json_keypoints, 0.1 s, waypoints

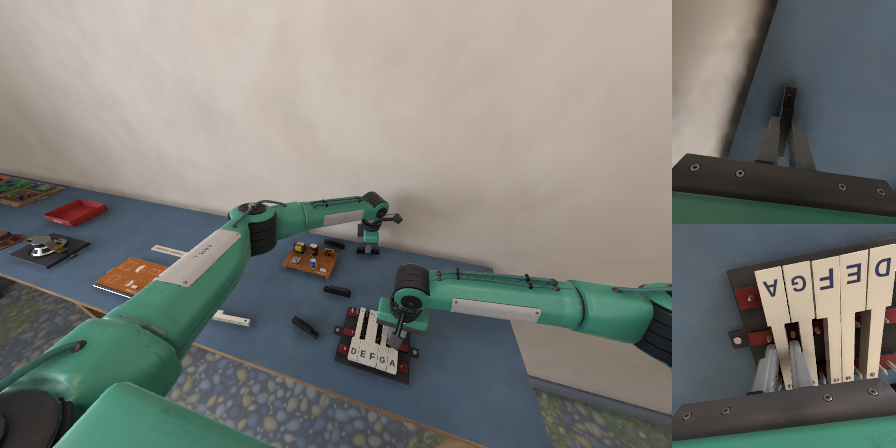R 459 -43 32, 0 0 -100, 0 100 0, 14. L 767 84 32, 12 3 -99, -97 -21 -12, 11. Base. Camera 140 24 623, 76 23 -61, 28 -96 0
{"right": {"points": [459.2, -43.2, 151.7, 459.2, -59.7, 31.6, 459.2, -25.4, 31.8]}, "left": {"points": [752.8, 80.7, 150.8, 751.6, 80.3, 29.8, 781.9, 87.0, 33.5]}, "base": [0.0, 0.0, 0.000]}

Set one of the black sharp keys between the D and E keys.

{"right": {"points": [459.3, -43.2, 162.4, 459.2, -61.8, 42.3, 459.5, -23.0, 42.5]}, "left": {"points": [752.7, 81.1, 187.0, 756.4, 81.6, 66.7, 775.8, 85.9, 68.9]}, "base": [0.8, -0.1, 0.000]}
